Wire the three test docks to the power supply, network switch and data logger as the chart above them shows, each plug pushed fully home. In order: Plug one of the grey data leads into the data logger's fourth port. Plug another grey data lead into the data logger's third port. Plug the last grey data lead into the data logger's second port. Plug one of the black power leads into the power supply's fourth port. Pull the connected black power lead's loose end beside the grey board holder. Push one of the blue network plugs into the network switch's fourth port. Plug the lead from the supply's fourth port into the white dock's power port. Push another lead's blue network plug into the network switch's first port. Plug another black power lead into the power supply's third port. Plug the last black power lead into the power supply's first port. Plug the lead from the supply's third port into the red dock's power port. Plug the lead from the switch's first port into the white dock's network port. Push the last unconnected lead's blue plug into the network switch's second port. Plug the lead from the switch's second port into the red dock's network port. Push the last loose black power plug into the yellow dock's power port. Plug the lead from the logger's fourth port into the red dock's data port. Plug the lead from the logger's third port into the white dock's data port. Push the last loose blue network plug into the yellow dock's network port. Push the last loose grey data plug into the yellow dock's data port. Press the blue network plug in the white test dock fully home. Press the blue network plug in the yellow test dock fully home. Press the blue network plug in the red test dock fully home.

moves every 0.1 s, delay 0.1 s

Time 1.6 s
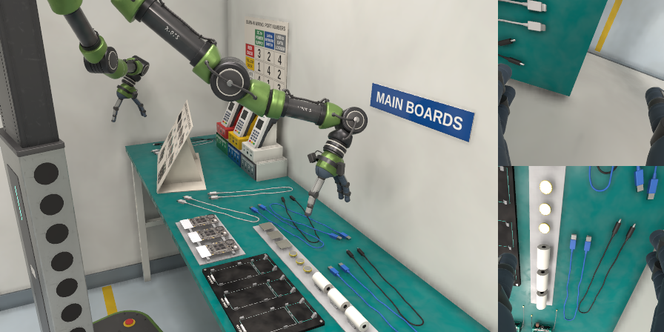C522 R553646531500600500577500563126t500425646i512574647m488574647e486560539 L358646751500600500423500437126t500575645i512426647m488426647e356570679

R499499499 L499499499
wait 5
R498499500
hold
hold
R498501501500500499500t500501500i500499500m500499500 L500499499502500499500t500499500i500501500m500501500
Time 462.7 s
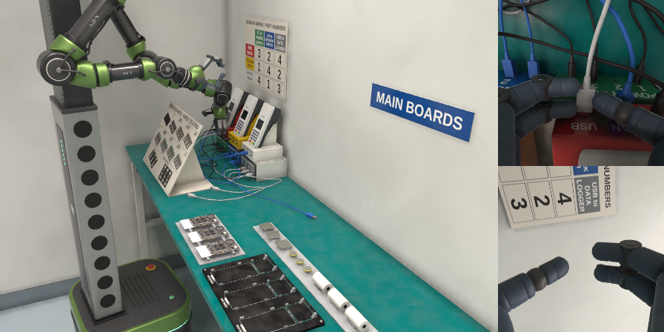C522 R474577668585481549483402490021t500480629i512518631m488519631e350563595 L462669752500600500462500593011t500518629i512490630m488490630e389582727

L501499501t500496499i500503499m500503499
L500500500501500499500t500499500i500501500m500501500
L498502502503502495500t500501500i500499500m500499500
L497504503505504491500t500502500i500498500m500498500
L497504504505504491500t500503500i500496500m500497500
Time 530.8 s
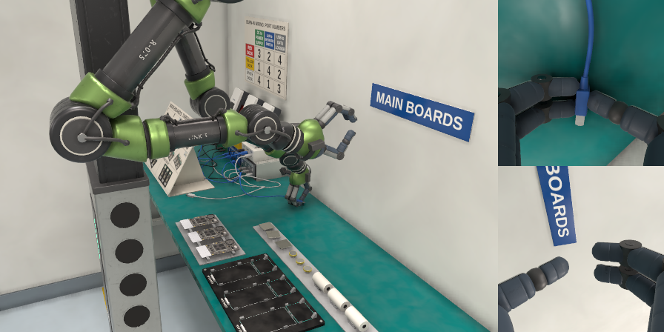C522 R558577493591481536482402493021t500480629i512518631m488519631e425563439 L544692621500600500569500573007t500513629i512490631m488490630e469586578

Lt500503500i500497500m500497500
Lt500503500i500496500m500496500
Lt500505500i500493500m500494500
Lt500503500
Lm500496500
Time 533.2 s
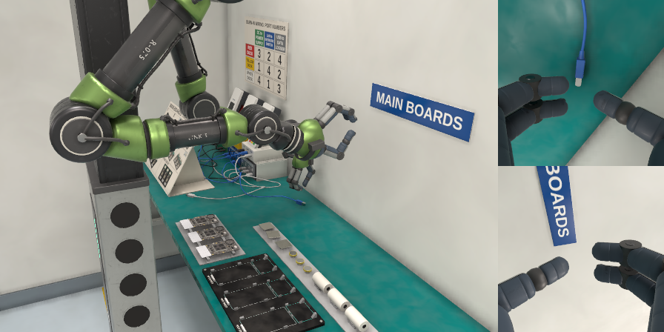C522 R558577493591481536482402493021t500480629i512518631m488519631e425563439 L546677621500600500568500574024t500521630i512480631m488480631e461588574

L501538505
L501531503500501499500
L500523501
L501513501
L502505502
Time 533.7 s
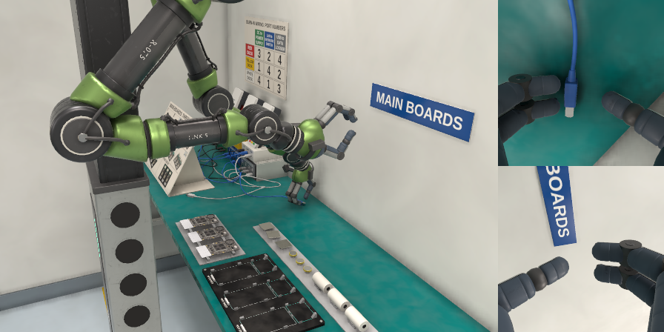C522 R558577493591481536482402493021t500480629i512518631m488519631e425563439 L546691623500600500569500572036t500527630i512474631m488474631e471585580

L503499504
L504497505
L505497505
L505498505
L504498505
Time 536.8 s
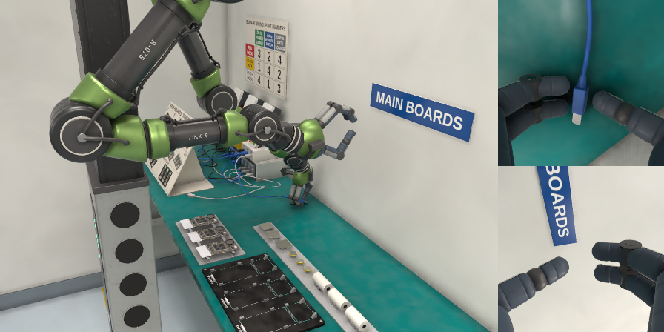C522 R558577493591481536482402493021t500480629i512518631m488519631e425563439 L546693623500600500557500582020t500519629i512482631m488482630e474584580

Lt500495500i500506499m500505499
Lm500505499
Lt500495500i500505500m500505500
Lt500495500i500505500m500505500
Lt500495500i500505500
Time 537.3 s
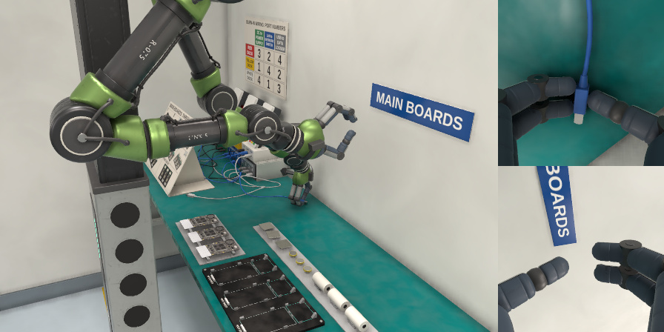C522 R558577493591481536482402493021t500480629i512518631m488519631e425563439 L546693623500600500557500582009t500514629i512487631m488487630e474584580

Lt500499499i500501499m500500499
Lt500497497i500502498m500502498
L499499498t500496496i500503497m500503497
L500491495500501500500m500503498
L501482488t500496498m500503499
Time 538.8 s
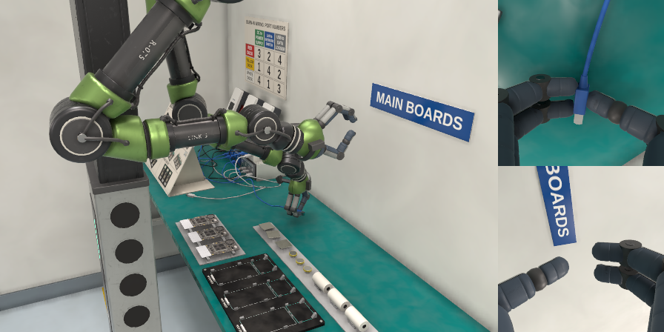C522 R558577493591481536482402493021t500480629i512518631m488519631e425563439 L540687590500600500556500583007t500513629i512489630m488488630e455590567

L495514489
hold
hold
hold
hold
L511495505
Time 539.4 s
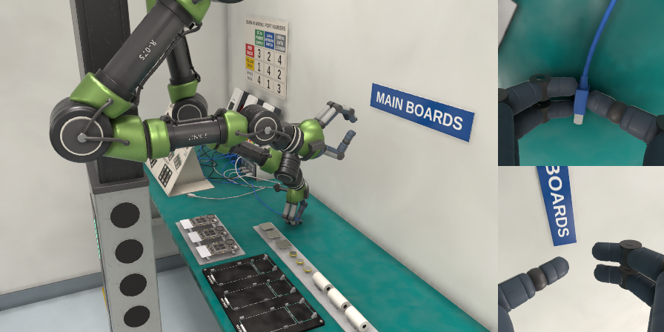C522 R558577493591481536482402493021t500480629i512518631m488519631e425563439 L538692586500600500556501583007t500513629i512489630m488488630e455590567

L523491510
L535492515500501500500
L537497518500502500500
L533503517500503500500
L524507514500503500500
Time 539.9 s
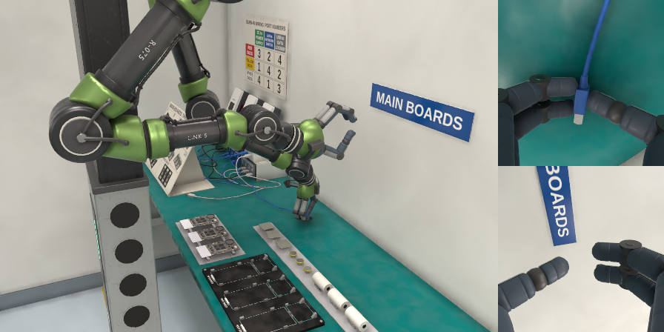C522 R558577493591481536482402493021t500480629i512518631m488519631e425563439 L549690591500600499557501582007t500513629i512489630m488488630e465588568

L513506509
hold
hold
hold
hold
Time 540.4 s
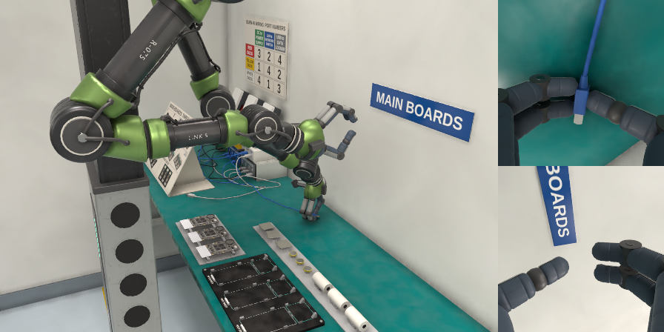C522 R558577493591481536482402493021t500480629i512518631m488519631e425563439 L553692594499600499559501581007t500513629i512489630m488488630e475585570

Li500503499m500504498
L500500500t500498499i500502499m500502499
Lt500499500i500501500m500500501
Lt500502500i500498500m500498500
Lt500503500i500497500m500497500
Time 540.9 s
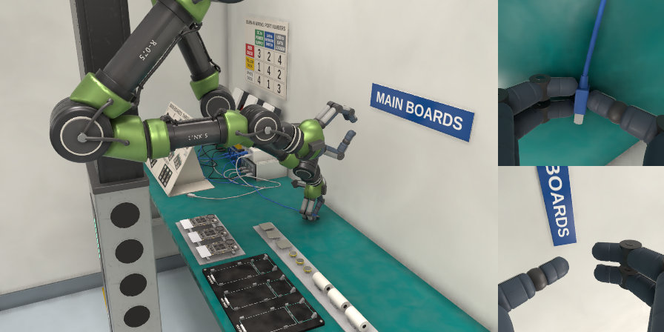C522 R558577493591481536482402493021t500480629i512518631m488519631e425563439 L554692594500600499559501581008t500513629i512488630m488488631e475585570

Lt500504499i500496499m500496499
Lt500508500i500492500m500492500
Li500492500
hold
Lm500497500
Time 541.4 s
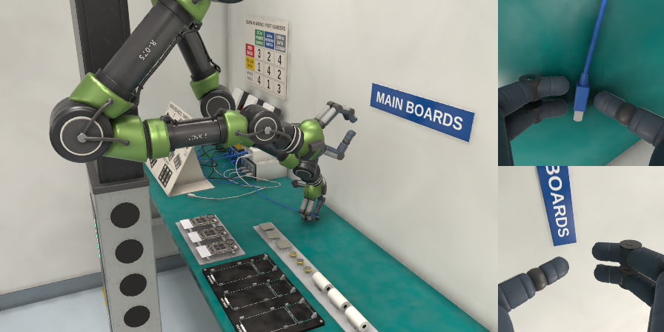C522 R558577493591481536482402493021t500480629i512518631m488519631e425563439 L554692594500600499559501581024t500521629i512480630m488480630e475585570

Lt500501500
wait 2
L500499503
L500498506
L502498508
L503498508
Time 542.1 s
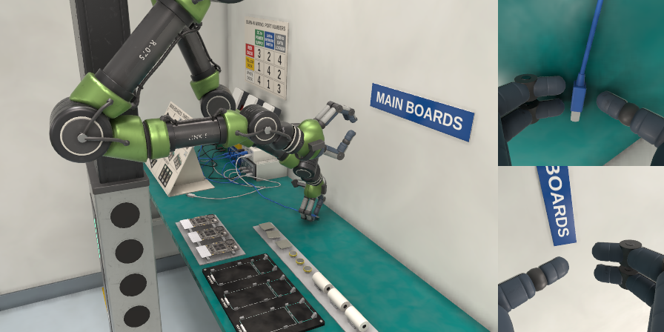C522 R558577493591481536482402493021t500480629i512518631m488519631e425563439 L554692595500600499559501581027t500523629i512478630m488478630e475585571

L504498507
L504498506
L504498505
L503499504
L500500501
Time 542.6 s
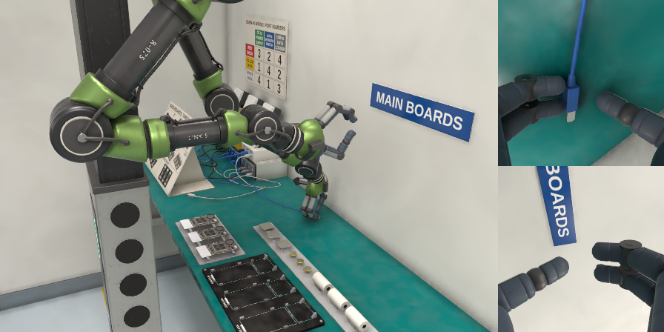C522 R558577493591481536482402493021t500480629i512518631m488519631e425563439 L556691598500600499559501581027t500523629i512478630m488478630e477584572

L497501498
hold
hold
hold
hold
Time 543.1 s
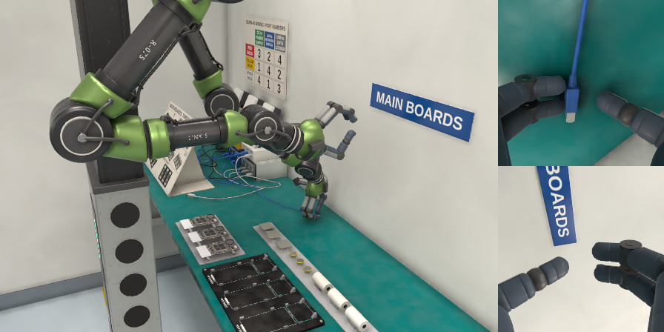C522 R558577493591481536482402493021t500480629i512518631m488519631e425563439 L555692598500600499559501581027t500523629i512478630m488478630e477584572

hold
L499501499
L498502499
L499502499
L500500500
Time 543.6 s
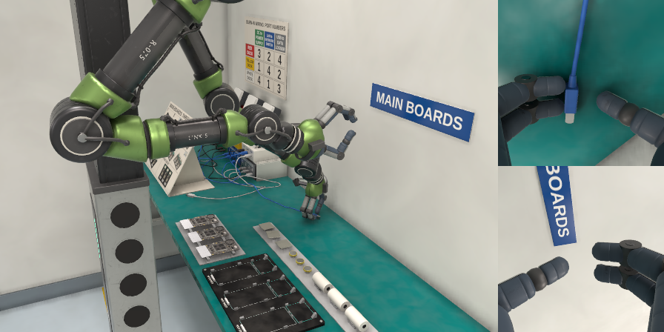C522 R558577493591481536482402493021t500480629i512518631m488519631e425563439 L555692598500600499559501581027t500523629i512478630m488478630e477584572

L502498502
L502495503
L503494504
L503493505
L503494505
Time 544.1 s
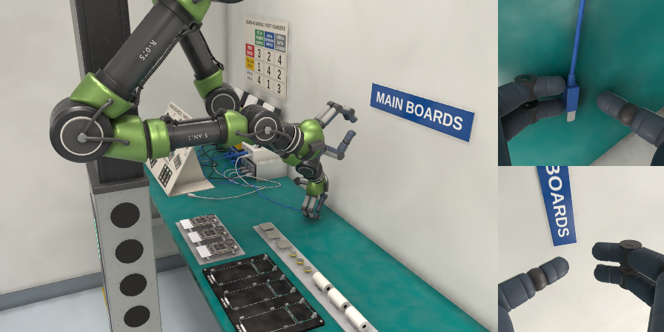C522 R558577493591481536482402493021t500480629i512518631m488519631e425563439 L556691598500600499559501581027t500523629i512478630m488478630e478584572

L503495505
L502496503
hold
L498499498
L496502496
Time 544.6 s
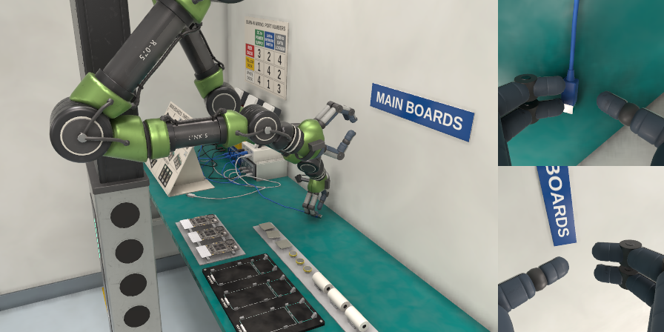C522 R558577493591481536482402493021t500480629i512518631m488519631e425563439 L557690600500600499559501581027t500523629i512478630m488478630e478583573

L495504495
L496506496
L497505498
hold
hold
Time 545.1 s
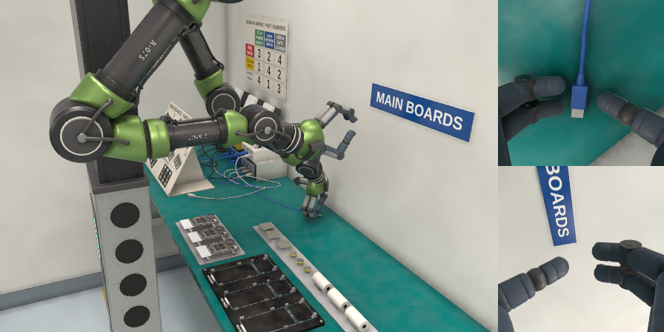C522 R558577493591481536482402493021t500480629i512518631m488519631e425563439 L556692599500600499559501581027t500523629i512478630m488478630e478583572

hold
L499498500
L499498500501500499500
L498501500
L497505499
hold
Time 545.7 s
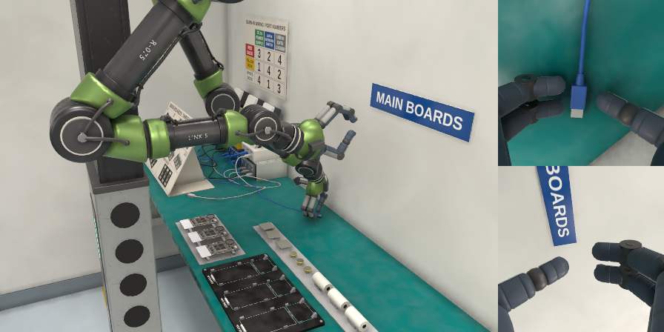C522 R558577493591481536482402493021t500480629i512518631m488519631e425563439 L556691599500600500559500581027t500523629i512478630m488478630e478584572

hold
hold
hold
Lt500496500i500505500m500505500
hold
hold
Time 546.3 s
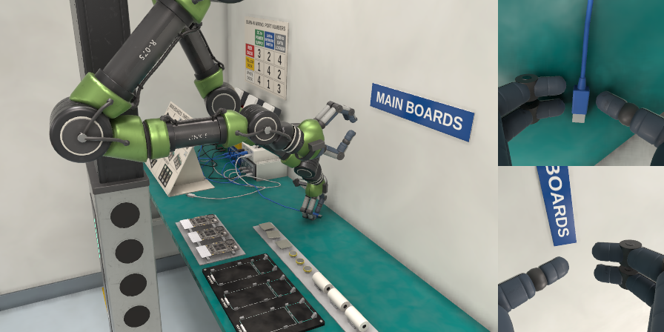C522 R558577493591481536482402493021t500480629i512518631m488519631e425563439 L555693598500600500559499581024t500521629i512480630m488480630e478583572

Lt500496500i500505500m500505500
Lt500496500i500505500m500505500
Lm500505500
Lt500496501i500505500m500505500
Lt500496501i500505500m500505500
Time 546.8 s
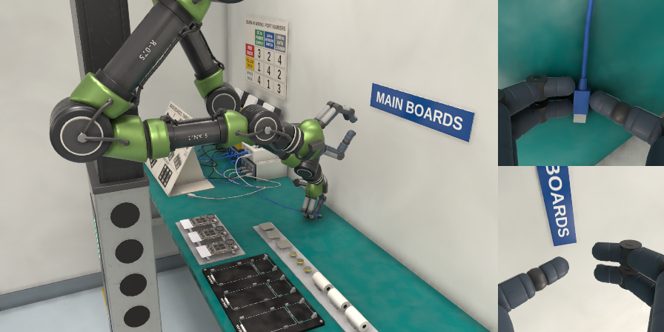C522 R558577493591481536482402493021t500480629i512518631m488519631e425563439 L555693598500600500559500581012t500516629i512486630m488487631e478583572

Lt500501500i500501500m500501500
Lt500499499i500501499m500501499
Lt500497497i500502498m500502498
hold
Lt500495498i500503499m500503499
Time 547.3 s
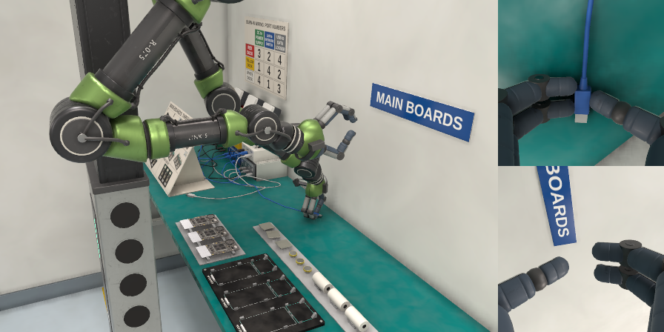C522 R558577493591481536482402493021t500480629i512518631m488519631e425563439 L555693598500600500559499581011t500516629i512488631m488488631e478583572

Lt500496499
Lt500497499i500502499m500502499
Lt500498499
Lt500497499
hold
Li500503499m500503499
L500499500
hold
L500498500
L499497500
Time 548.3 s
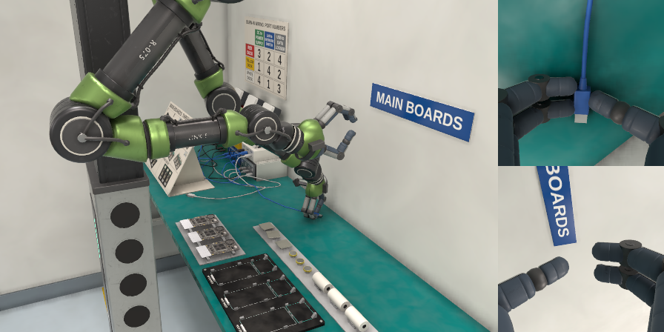C522 R558577493591481536482402493021t500480629i512518631m488519631e425563439 L555693598500600500559500581010t500515629i512488631m488488631e478583572

L499495500
L499493500
L499488500
L499482500
L499476500
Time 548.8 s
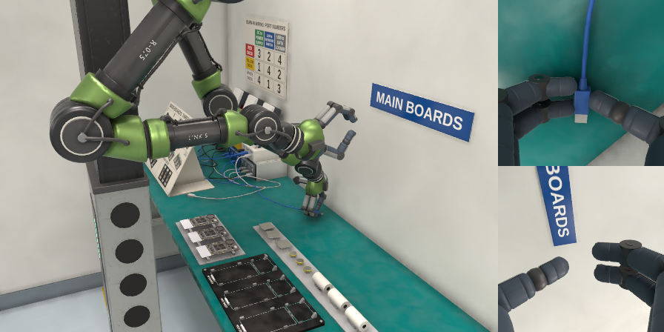C522 R558577493591481536482402493021t500480629i512518631m488519631e425563439 L555690598500600500559500581010t500515629i512488631m488488631e476584572

L499473500
L499474499
L499478499
L500485500
L499493500
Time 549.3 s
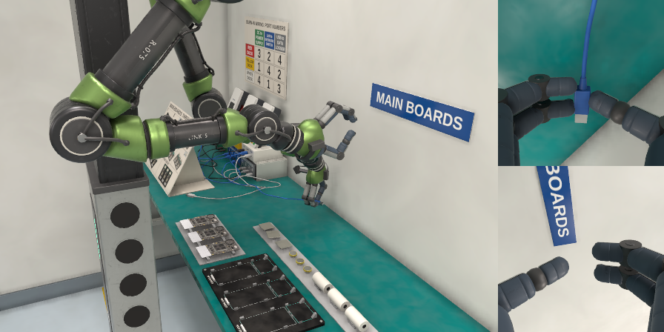C522 R558577493591481536482402493021t500480629i512518631m488519631e425563439 L555680598501600500559499581010t500515629i512488631m488488631e468587570

hold
hold
L491487498500496500500t500496498i500503498m500503498
L481475496500491500500i500504498
L467465494500487500500t500495498m500504498
L458463492500486500500t500494497i500505498
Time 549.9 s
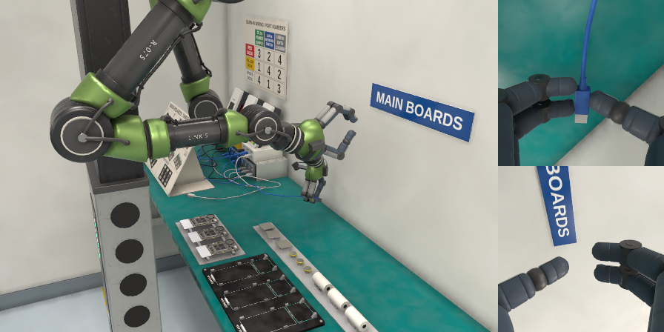C522 R558577493591481536482402493021t500480629i512518631m488519631e425563439 L554677598500600500557500582010t500515629i512488630m488488631e464588569

L451464491500486501500m500505498
L449466491500486501500t500493496i500506497
L448469491500485501500
L449471491500484501500
L452474492499484501500m500506497
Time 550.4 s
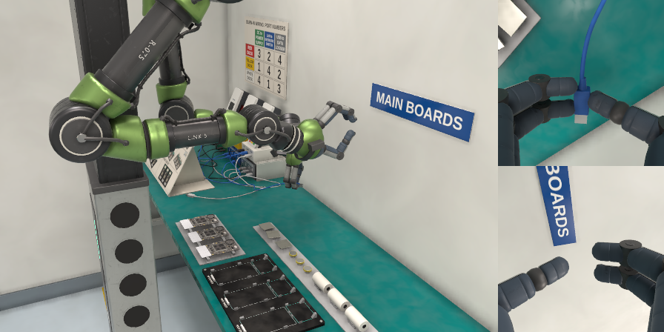C522 R558577493591481536482402493021t500480629i512518631m488519631e425563439 L535661594501600500538499593009t500514628i512488630m488488630e444591566

L458477493499485501500
L472485495500489501500
hold
L496498499
Lt500496498i500504497m500504498
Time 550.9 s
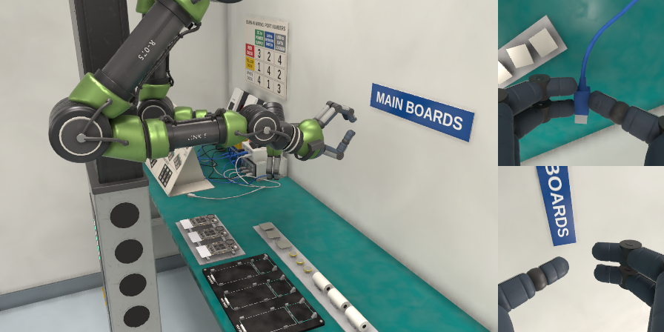C522 R558577493591480536482402493021t500480629i512518631m488519631e425563439 L519653591500600500520500598009t500514628i512488630m488489630e431590564

L500500500
Li500504498
hold
B500501500
B500506500
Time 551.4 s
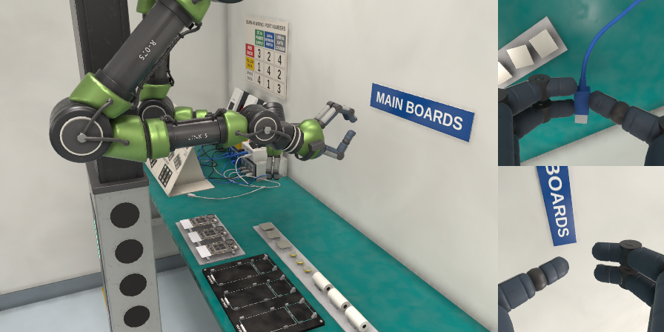C522 R558577493591481536482402493021t500480629i512518631m488519631e425563439 L519653591500600500519500598009t500514628i512488630m488489630e431590564

B499516500
B499529499
B498541499
B498550499
B497558499
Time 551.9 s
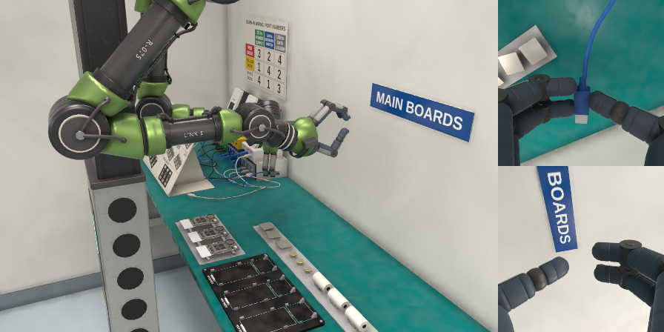C522 R554578500591481536482402492021t500480629i512518631m488519631e420563448 L515652599499600501520499598009t500514628i512488630m488489630e426590574

B497563498
B497565498
B497564499
B497562499
B497557499
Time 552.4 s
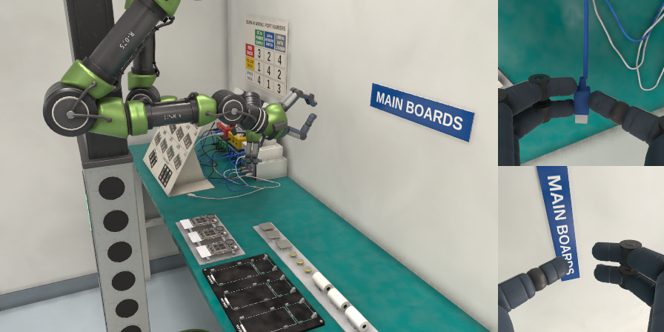C522 R541577527591481535482402493021t500480629i512518631m488519631e406563477 L503653626500600500520500598009t500514628i512488630m488489630e413590602

B498549498
B498539499
L501499498500500500500 B499529499
B499517500
hold
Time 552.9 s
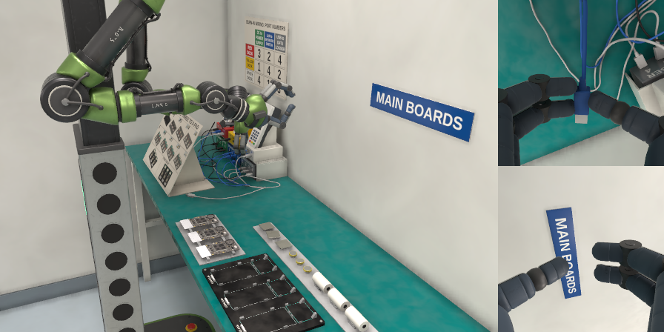C522 R529577551592481535482402493021t500480629i512518631m488519631e395563498 L491653649500600500520500598009t500514628i512488630m488489630e403590623

hold
hold
hold
hold
hold
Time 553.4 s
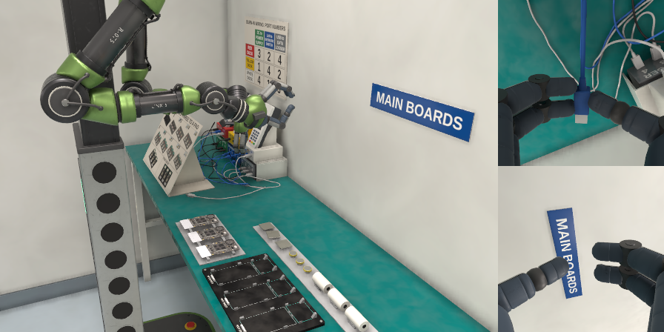C522 R529577551592481535482402493021t500480629i512518631m488519631e394563499 L491652650500600500521500598009t500514628i512488630m488489630e402590624

hold
hold
hold
hold
L490498515500496500500
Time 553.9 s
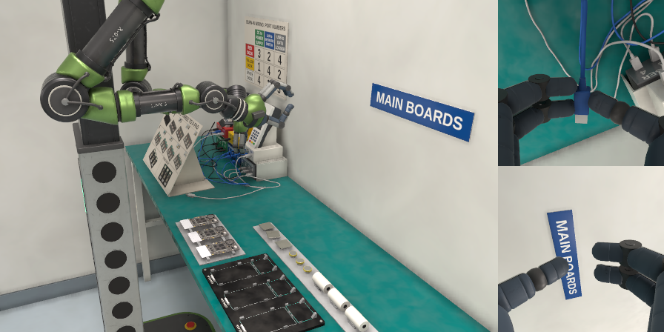C522 R528577552592481535482402493021t500480629i512518631m488519631e394563499 L491653651500600500520500598009t500514628i512488630m488489630e402590625

L479497532500491500500
L469496549500487500500
L465496556500485500500i500505498
L464497560501484500500t500495498i500506497m500505497
L465499561501483500500t500494498
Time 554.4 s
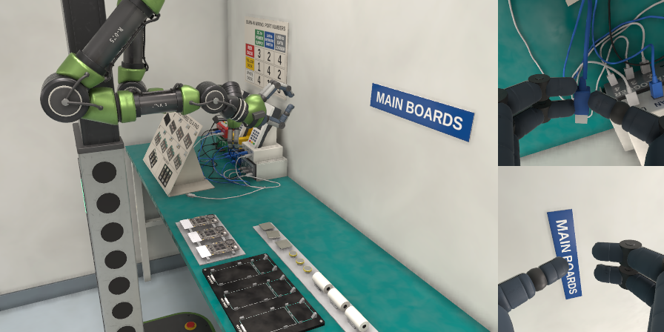C522 R528577552592481535482402493021t500480629i512518631m488519631e394563499 L482652664500600499509501600009t500514628i512488630m488489630e399590621

L468502563501483500500t500494497m500506497
L470506563501483500500
L473510564501484501500
L475514565501484501500
L478517566501486501500
